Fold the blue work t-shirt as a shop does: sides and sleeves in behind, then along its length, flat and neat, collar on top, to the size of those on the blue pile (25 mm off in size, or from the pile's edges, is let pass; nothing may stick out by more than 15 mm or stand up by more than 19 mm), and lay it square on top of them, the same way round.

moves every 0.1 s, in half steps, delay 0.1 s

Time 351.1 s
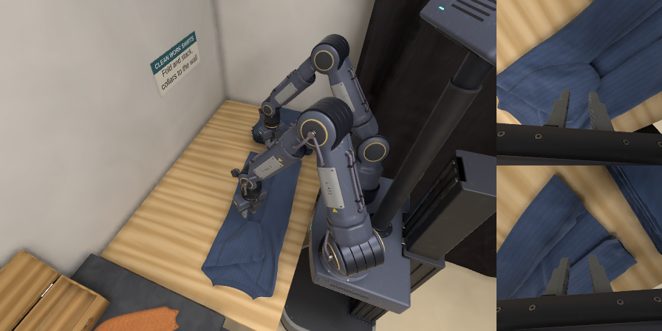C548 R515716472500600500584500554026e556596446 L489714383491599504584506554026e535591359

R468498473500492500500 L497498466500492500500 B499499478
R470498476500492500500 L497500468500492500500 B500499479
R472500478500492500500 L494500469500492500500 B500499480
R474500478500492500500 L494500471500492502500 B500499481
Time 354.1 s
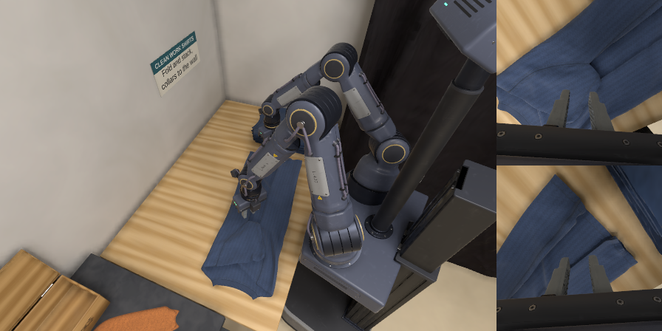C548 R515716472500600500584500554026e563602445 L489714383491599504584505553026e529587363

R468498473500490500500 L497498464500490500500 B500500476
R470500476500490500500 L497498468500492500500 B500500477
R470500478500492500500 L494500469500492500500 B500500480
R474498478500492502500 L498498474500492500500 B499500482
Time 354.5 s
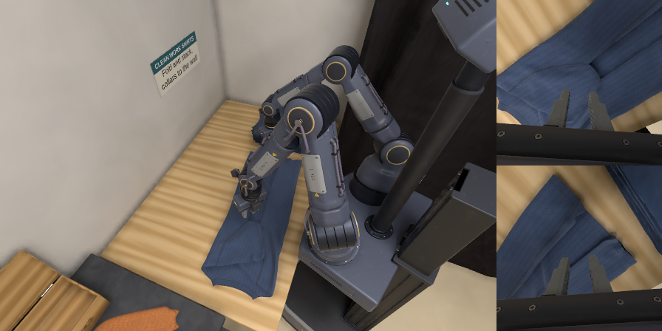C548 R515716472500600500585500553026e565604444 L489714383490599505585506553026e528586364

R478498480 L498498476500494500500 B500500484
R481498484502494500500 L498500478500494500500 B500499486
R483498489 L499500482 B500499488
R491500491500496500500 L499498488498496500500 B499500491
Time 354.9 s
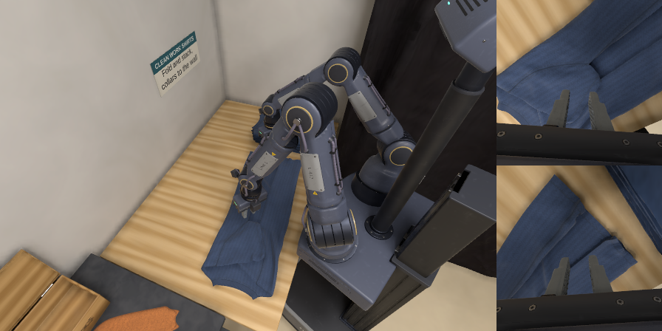C548 R515716472500600501584500554026e566605444 L489714383491599505584505553026e527586364

R497498492 L501498492 B500500495
R498498496
hold
R502500500
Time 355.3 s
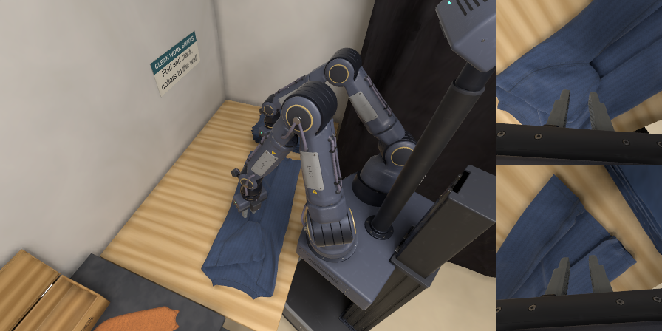C548 R515716472500600500585500553026e567605444 L489714383491599504585506553026e527586365

hold
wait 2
R506498500500498500518 L499498508500498500518
R512500501500494502500 L499498518500496498500
R516500501500490502500 L498500528500494498500
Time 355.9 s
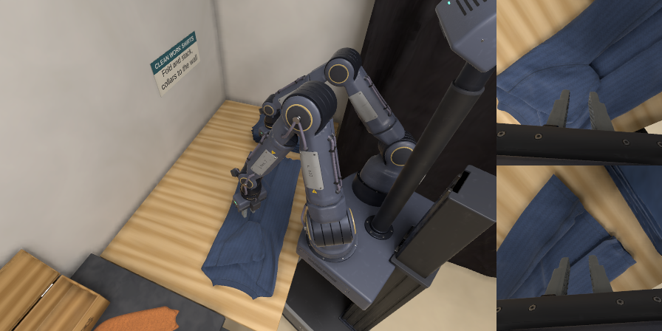C548 R516716472500600500584500554026e567605444 L489714384491600504584506554026e527586366

R520500502500488502500 L495500534498492498500
R524500504502486504500 L494500544498490498500
R530502504502482504500 L494500552498488496500
R532504505502480504500 L493502558498486496500
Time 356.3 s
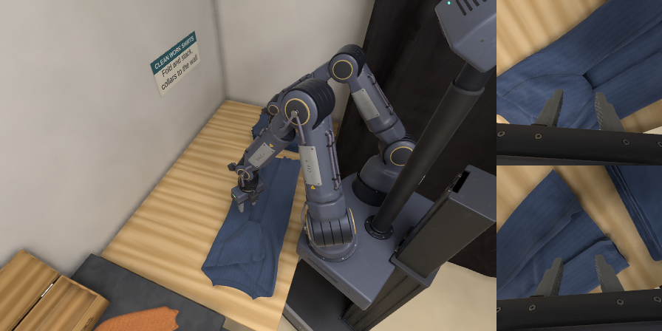C548 R520716473497600501579502562044e570603445 L487714392493600502581505559044e528588372

R532506505500478504500 L493502564498484496500
R534510505500476504500 L494502570500484496500
R536510505502476504500 L496504576500482494500
R536514503502476504500 L497506582498480494500
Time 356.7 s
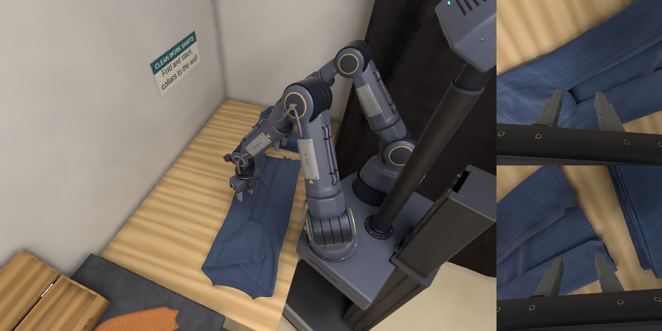C548 R527718474495600500567504574044e576602449 L486715406496600500573503568044e529592382

R534514503502474504500 L499506584498480494500
R536518503502474506500 L501506590498480494500
R532518503502476506500 L503506589498480494500e511546559
R530520502500476504500 L509508589498480496500
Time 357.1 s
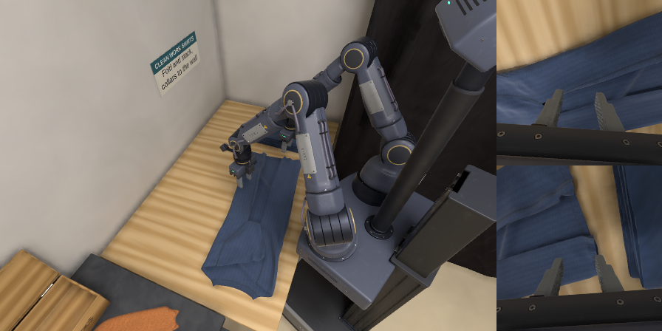C548 R533721475491600500554505584044e581601453 L485716422500600498564501577044e530600394

R528524502500476504500 L513508593498480496500
R526530500498480504500 L514508597496482496500
R520534500498482504500 L514510597496486496500
R518536499498484504500 L516512598496486498500
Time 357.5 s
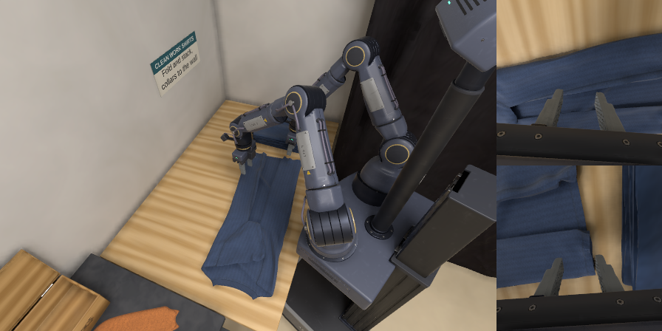C548 R539727476488599497538507592044e584603459 L487718444504600496552502586044e533610406

R516532499500486504500 L517514594496486498500
R512524499500490504500 L519514588496486498500
R508516499500494502500 L519514584498486498500
R504508498 L522516578498486498500
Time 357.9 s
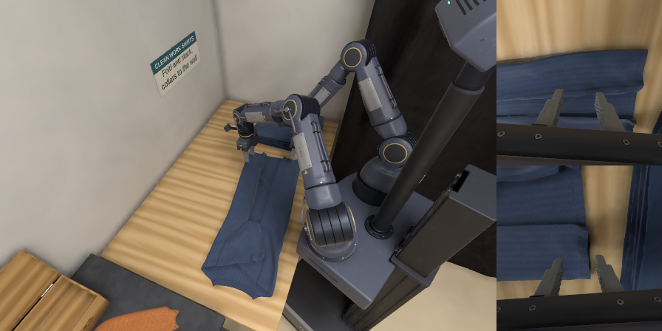C548 R542734476486599495529509595044e585607465 L491721464507599493543504590044e533624415

R500502498500498500500 L522518570498488498500
L523520560498490498500
L522520552498490498500
L521524544496492500500
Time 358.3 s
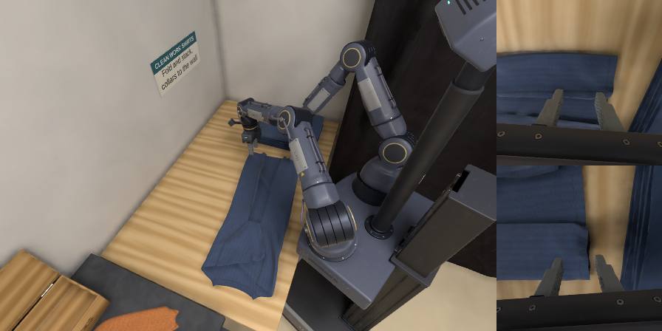C548 R542735477486599495528509596044e585608466 L495725477508599491536505593044e530639421

L517528535498494500500
L516530529498494500500
L512528523498494500500
L509524517
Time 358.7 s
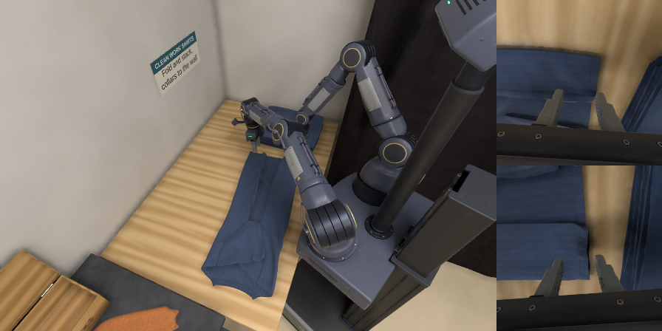C548 R542735477486599495528509595044e586608466 L499731487509599489530508595044e526654424

L507518511500498502500
L506508502
L504502498
hold
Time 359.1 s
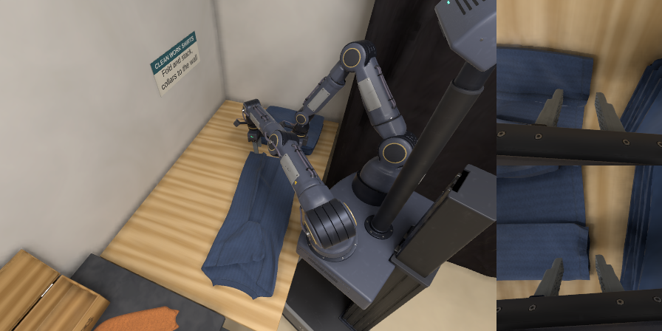C548 R542735477486599495528509595044e586608466 L500735489508599488529509595044e523665423

hold
R500502498500500500489 L500500496500500500489
R502506498 L502500496502500502500
R502510500 L502504498504500506500
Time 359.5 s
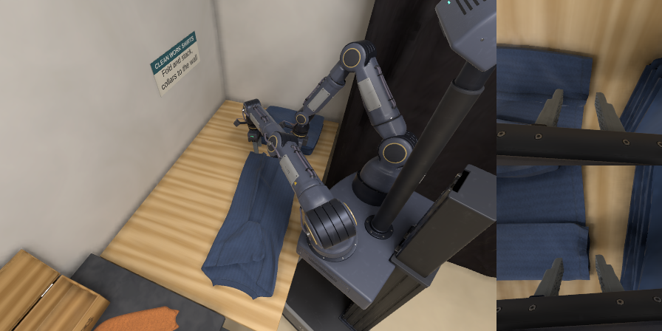C548 R542735477486599495528509595044e585608466 L500735489508599488529509595044e522667423

R502514500 L504504498505500508500
R502518500 L502514498505500510500
R500520500 L502516498505502512500
R500522500 L500520500505502512500
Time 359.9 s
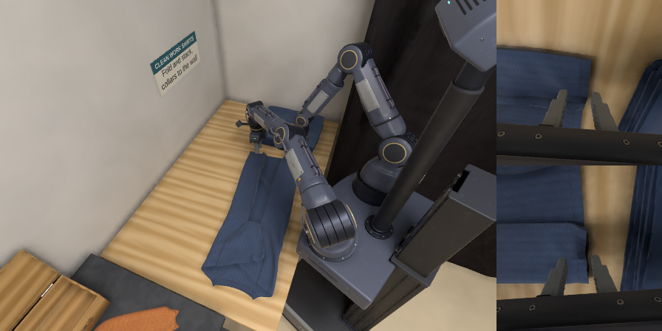C548 R542739477486599495528509595033e584610468 L500738490502600491528508596033e528659425

R500522498 L498522500505502512500
R500520498 L498526496503500508500
R500516498 L500524496
R500512498 L500518496502500502500
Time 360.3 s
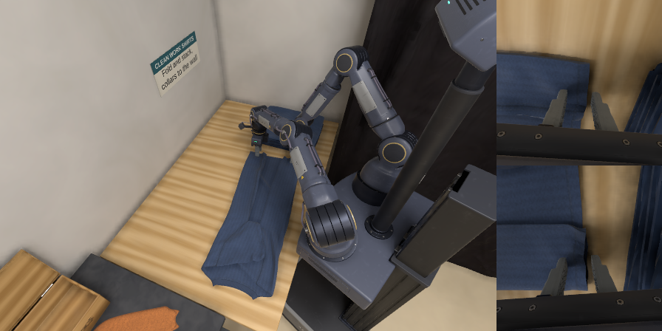C548 R542743477486599495528509595033e582614469 L500743490495600494528507596033e533658426

R500508498 L500514498
R502508496 L502510498
R502508496 L500510496
R500508498 L500508496
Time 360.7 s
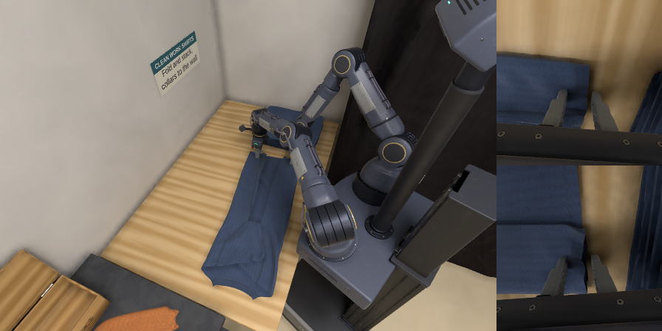C548 R542746477486599495528509595033e581615470 L500746490494600494529507596033e534660426

R500506498 L500506496
hold
R500502498
hold
hold
R500502498500500500497 L500504496500500500497
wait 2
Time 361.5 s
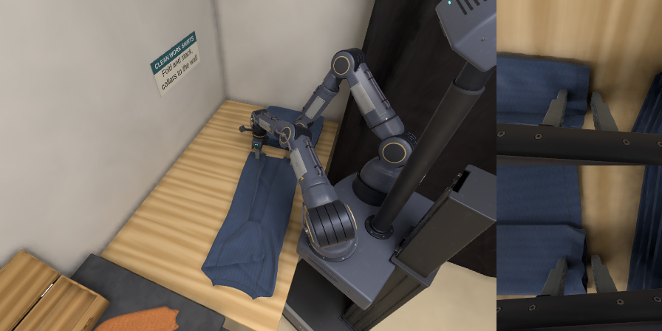C548 R542746477486599495528509595033e580616471 L500746490494600494529507596033e533661426

hold
R500502498500500500497
L500504498500500498497
R500502498502500500497
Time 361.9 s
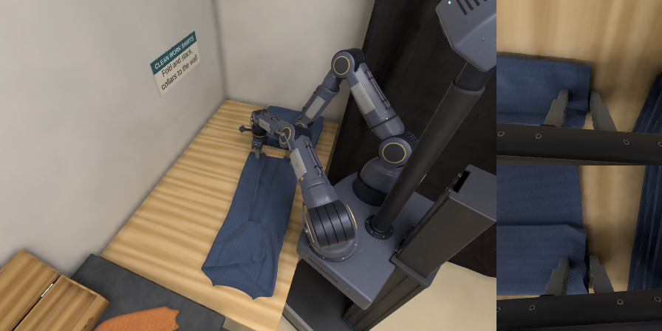C548 R542746477486599495528509595028e580616471 L500746490494600494529508596030e533661426

L500504498502500500497
R500502500502500500497
L502504500502500500497
R500502500500500500497
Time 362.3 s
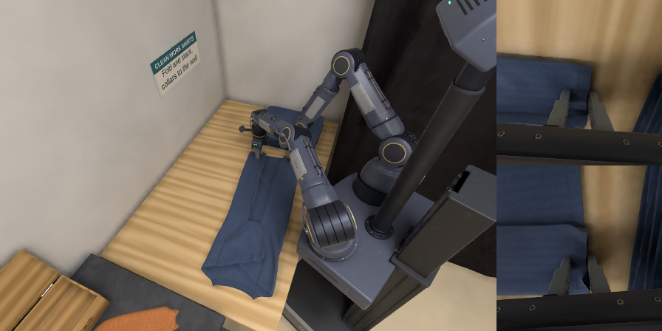C548 R542746477486599495528509595023e580616471 L500746490494600494529507595025e533661426

L502504498500500500497
R500502500502500500497
L500504498502500500497
R502502500502500500497
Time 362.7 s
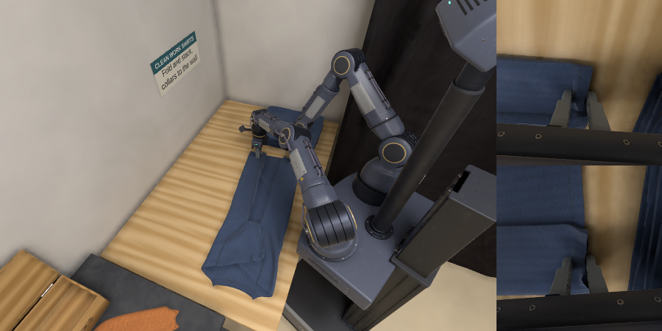C548 R542746477486599495528509595019e580616471 L500746490494600493529508595021e533662426

L502504500502500500497
R500504500500500500497
R500504498 L502504498500500500497
R502504498500500500497
